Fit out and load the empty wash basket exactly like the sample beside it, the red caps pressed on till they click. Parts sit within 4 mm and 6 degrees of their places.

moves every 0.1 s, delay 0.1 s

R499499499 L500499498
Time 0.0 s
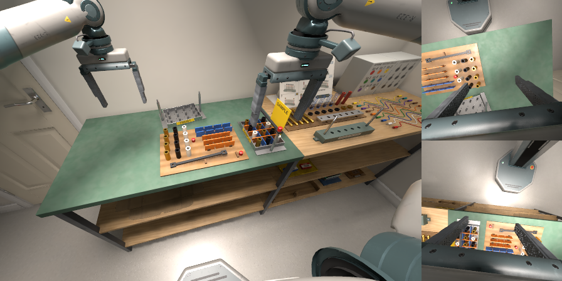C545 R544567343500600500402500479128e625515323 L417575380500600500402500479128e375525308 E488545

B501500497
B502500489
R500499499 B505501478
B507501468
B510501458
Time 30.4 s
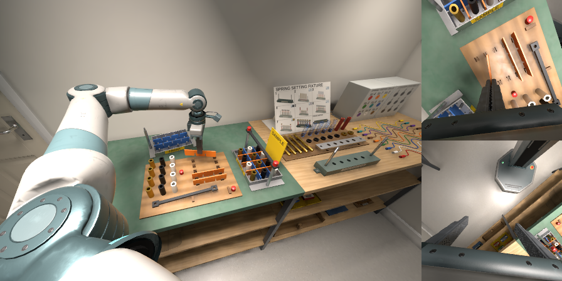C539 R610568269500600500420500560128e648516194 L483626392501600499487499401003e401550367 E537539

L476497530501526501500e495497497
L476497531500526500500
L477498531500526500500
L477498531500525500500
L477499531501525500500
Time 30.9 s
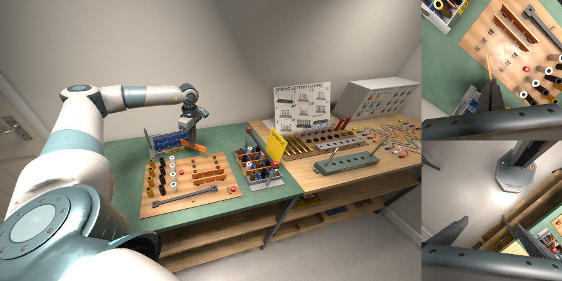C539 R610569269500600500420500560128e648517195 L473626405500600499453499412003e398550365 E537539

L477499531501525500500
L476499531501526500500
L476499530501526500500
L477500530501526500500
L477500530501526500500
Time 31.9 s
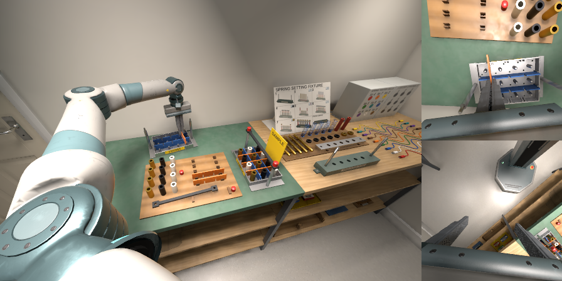C539 R610569269500600500420500560128e648517194 L454627432500600499409500459003e400552366 E537539

L493503508
hold
hold
hold
L500503499
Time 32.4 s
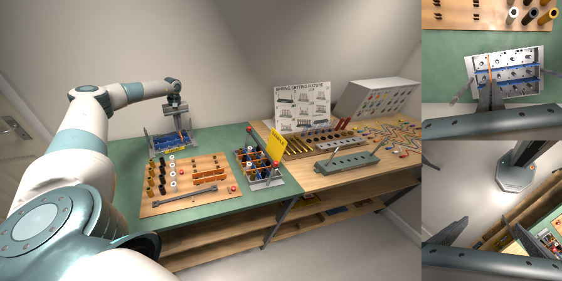C539 R610568269500600500420500560128e648516194 L451629436500600500408500461003e402551367 E537539

L500507499
L500511499
L500513499
L500514499
L500515498
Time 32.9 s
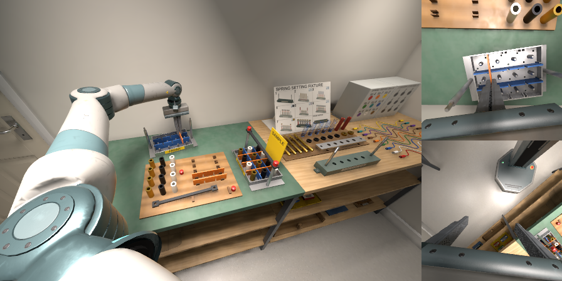C539 R610568269500600500420500560128e648516194 L451633437500600500408500461003e402552367 E537539

L500515498
L499515499
L500512499
L500508499
hold
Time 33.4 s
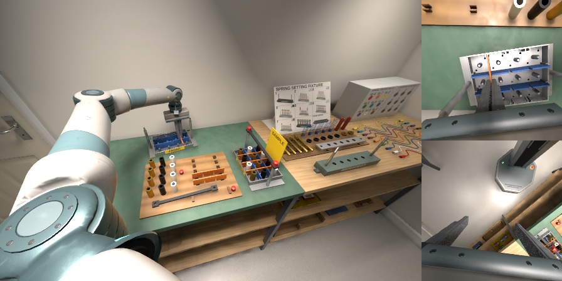C539 R610568269500600500420500560128e648516194 L451639436500600500408500461003e403555367 E537539

hold
hold
hold
L500500499500500500510
L500498499
L500495499
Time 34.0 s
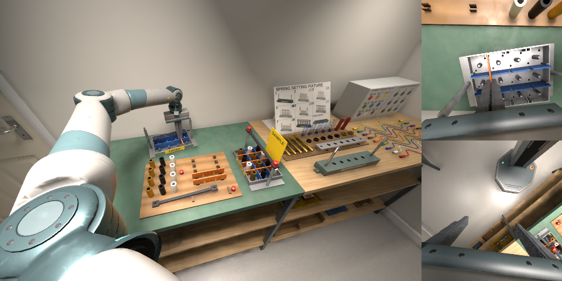C539 R610568269500600500420500560128e648516194 L451640437500600500408500461008e403555368 E537539

L500488498
L500477495500497500500
L502468491500494500509
L505466481500488500500
L508471471500482500500
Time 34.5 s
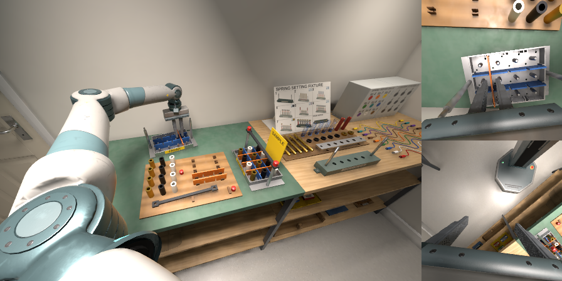C539 R610568269500600500420500560128e648516194 L451634436500600500409500459022e402553367 E537539

L511481462500478500500
L513490458500476500500
L516496457500475500500e488497492
L520499457499475500500e491497494
L523500458499475499500e495499497
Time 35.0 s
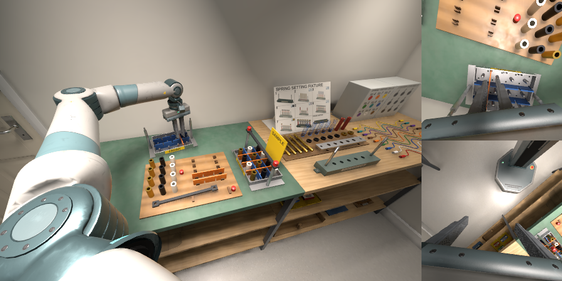C539 R610568269500600500420500560128e648516194 L455627422500600501425500434022e394551363 E537539

L525501459499475499500e499499499
L526501460500475499500
L526501460500475500500
L527501461499476500500
L528501462499476500500
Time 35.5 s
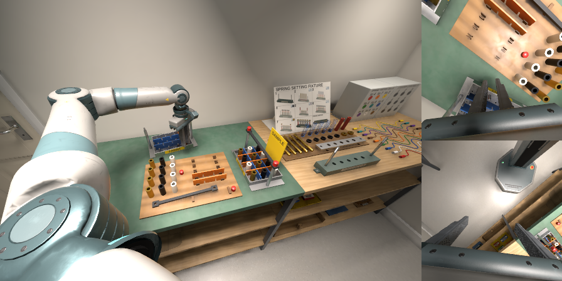C539 R610568269500600500420500560128e648516194 L465628406500600501452501412022e393551361 E537539

L529502462499475499500
L529502462500475499500
L529502462500475500500
L529502463500475500500
L529502463500475500500e521498511
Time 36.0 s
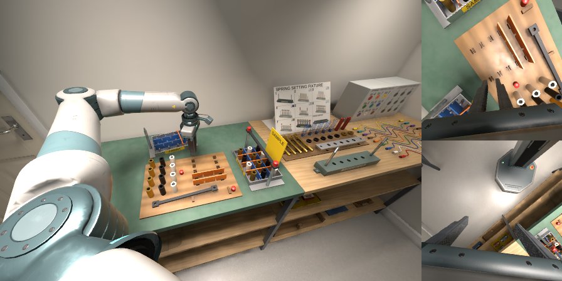C539 R610568269500600500420500560128e648516194 L477629391500600500485500401022e396551364 E537539

L529502464500476499500e521497511
L530501463499478499500
L529502464499481500500
L525501469499487500500
L519501477
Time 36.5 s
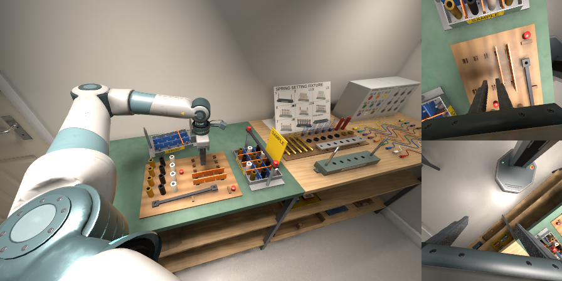C539 R610568269500600500420500560128e648516195 L490630375500600500520500402022e407550370 E537539

L511500486
hold
hold
hold
hold
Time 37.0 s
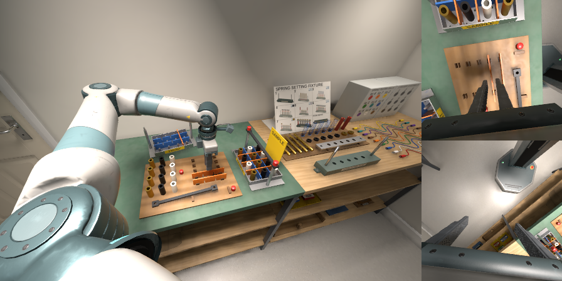C539 R610568269500600500420500560128e648516194 L494630370500600500523500403022e410551371 E537539

L499503499
L499508499
L499515499
L500520499
L500520499
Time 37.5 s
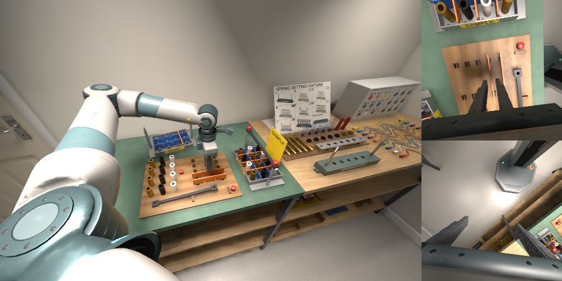C539 R610568269500600500420500560128e648516195 L494633370500600500523500403022e410552371 E537539

L500516499
L500510499
L500506499
hold
hold
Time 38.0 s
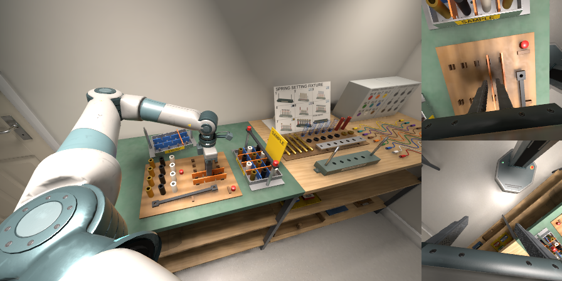C539 R610568269500600500420500560128e648516194 L494639370500600500523500403022e411554371 E537539

hold
L500500499500500500478
hold
hold
hold
L499497499
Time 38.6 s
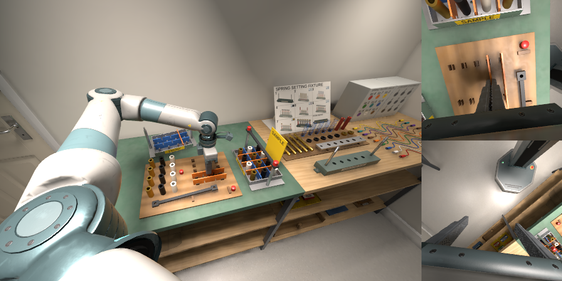C539 R610568269500600500420500560128e648516194 L494639370500600500523500403003e411555371 E537539

L499493499
L497483501501501500500
L494471505501503500500
L488467512500509500500e489486495
L481470520500516500500e483487492
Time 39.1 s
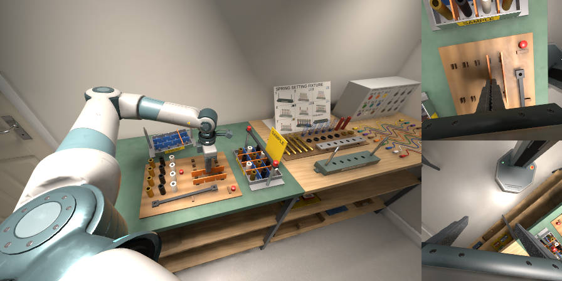C539 R610568269500600500420500560128e648516194 L493635371500600500522500403003e409553370 E537539

L475478527500521500500e480491490
L470485531500524500500e476495488
L469490533500525500500e477496488
L468492533500525500500e480499489
L468494533501526500500e481500489
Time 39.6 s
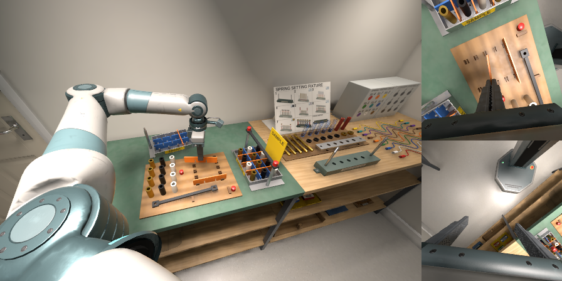C539 R610568269500600500420500560128e648516194 L484627382500600500495500400003e400550366 E537539

L468496533501526500500
L468497533501526500500
L468498534500526501500
L468498534500526501500
L469498534501526500500
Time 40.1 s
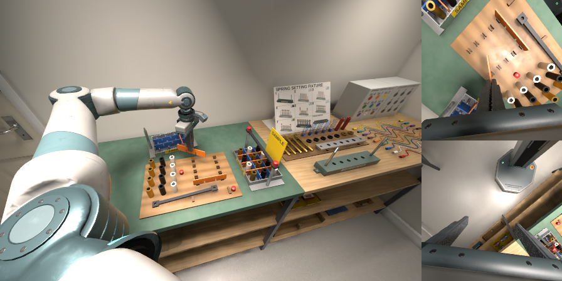C539 R610568269500600500420500560128e648516194 L471626396500600500459500409003e393550362 E537539

L469498533501525500500
L469499533501525500500
L468499533501525500500
L468500533501526500500
L468500533501526500500
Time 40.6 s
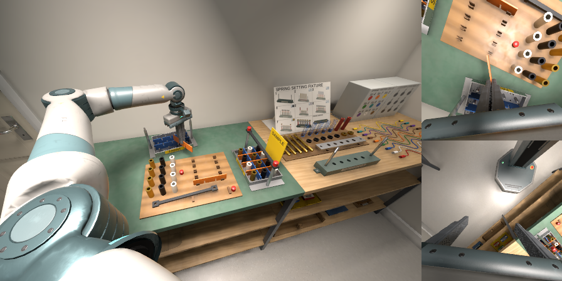C539 R610568269500600500420500560128e648516194 L458626410500600500430500429003e390551359 E537539

L469501533501526501500e504498502
L468502534501523501500
L467503536501518501500
L469505533501512500500
L476507525
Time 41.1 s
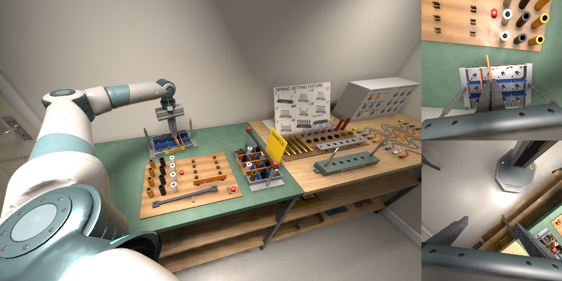C539 R610569269500600500420500560128e648516194 L445627424500600500410500456003e390552360 E537539

L485506515
L492504507
L497501502
L499499500500500501500
hold
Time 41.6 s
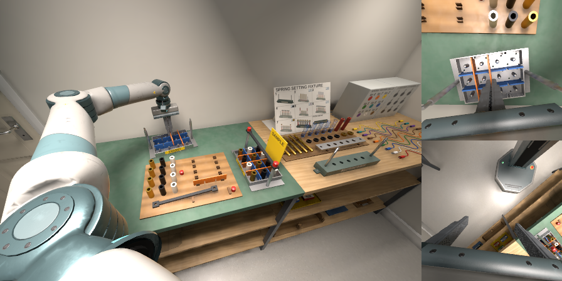C539 R610569269500600500420500560128e648516194 L439630431501600500408501461003e391553360 E537539

hold
L501502499
L501506499
L500511498
L500513498
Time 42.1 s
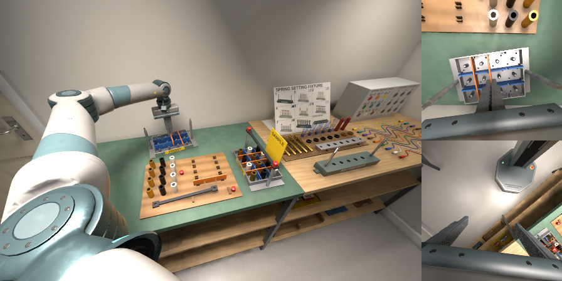C539 R610569269500600500420500560128e648516194 L439631432500600500408500461003e392553361 E537539

L500514498
L500515499
L500515499
L500515499
L500512499
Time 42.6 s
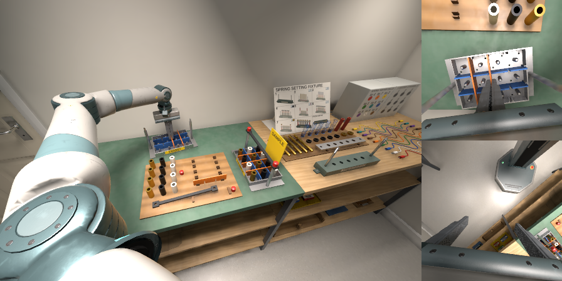C539 R610569269500600500420500560128e648516194 L439638431500600500408500461003e393555361 E537539

L500509499
hold
hold
hold
hold
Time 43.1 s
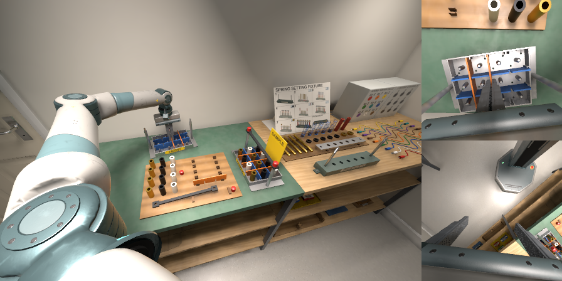C539 R610569269500600500420500560128e648516195 L439641432500600500408500461003e393556362 E537539

L500500499500500500510
L499498499
L499495499
L500488498
L502476496500498500500
L504465493500494500509
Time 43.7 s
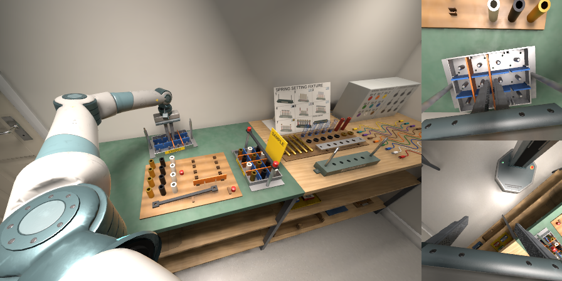C539 R610569269500600500420500560128e648516194 L439639431500600500408500461013e392555361 E537539

L509460484501488500500
L514461474500482500500
L520469464500478500500
L524477458500476500500
Re499500502 L526486454500475500500e490495493
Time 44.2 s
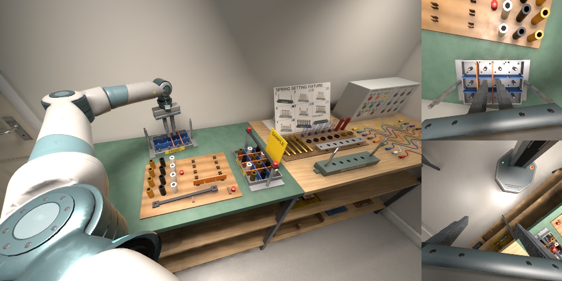C539 R610569269500600500420500560128e648516194 L443626425500600500416500446022e389552359 E537539

L527493451499475500500e493496494
L529497451499475500500
L531500452499475499500
L533502454499475499500
L534503455499475499500
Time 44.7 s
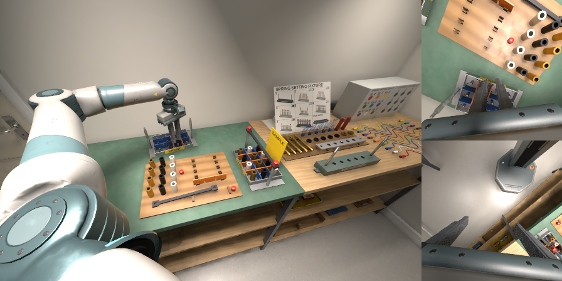C539 R610568269500600500420500560128e648516194 L454622406499600501440500420022e385550356 E537539

L535504456499475500500
L536505457500475500500
L536506457500475500500
L537507458500475499500e521499514
L537507459499475499500e525497516
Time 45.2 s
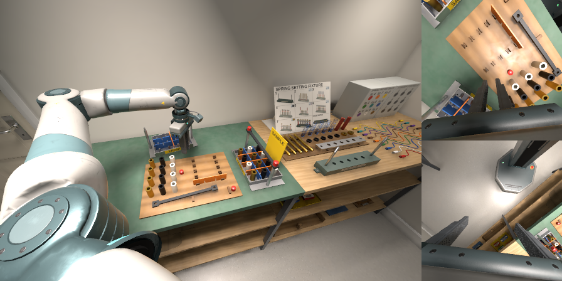C539 R610568269500600500420500560128e648516194 L468624389499600501471501404022e389551359 E537539

L538507460499475499500
L539507461499475499500
L539508461500476500500
L539509462500478500500
L537508465500481500500
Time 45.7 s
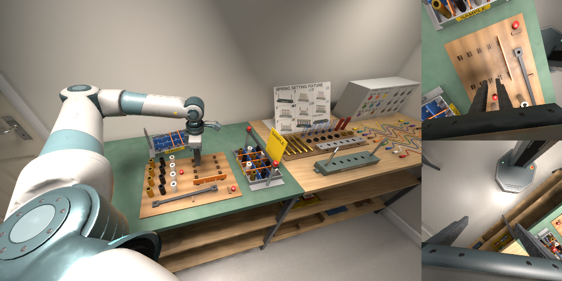C539 R610568269500600500420500560128e648516194 L485628372500600500509500400022e403551368 E537539

L531507471
L522504478500493499500e526501511
Re501503502 L513502487e515499506
hold
hold
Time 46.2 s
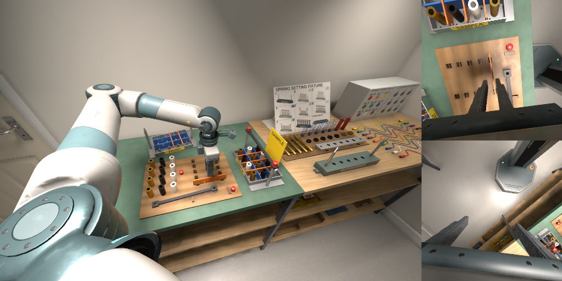C539 R610569269500600500420500560128e648516194 L495631362500600501523501403022e412552372 E537539

hold
hold
hold
L500503499
L500507499
L500515499
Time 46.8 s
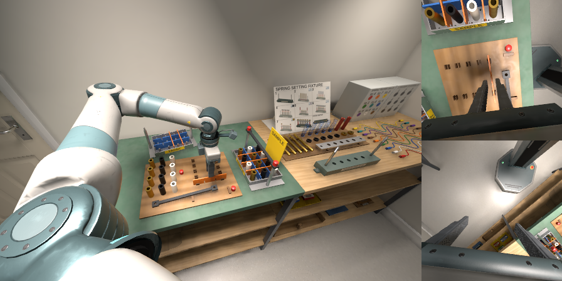C539 R610568269500600500420500560128e648516195 L496631362500600500524500403022e412551372 E537539

L499520499
L499520499
L499515499
L500510499
L500506499
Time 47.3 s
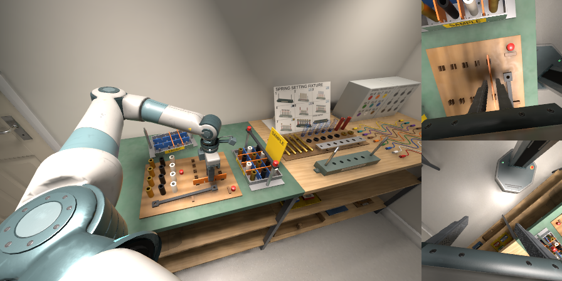C539 R610568269500600500420500560128e648516194 L496638362500600500524500403022e413554372 E537539

hold
hold
hold
L499500499500500500478
hold
hold
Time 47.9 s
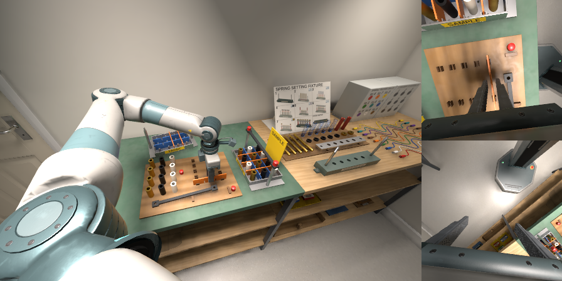C539 R610568269500600500420500560128e648516195 L496639362500600500524500403020e413555372 E537539

hold
L500497499
L500492499
L498482501500502500500
L494470505500504500500
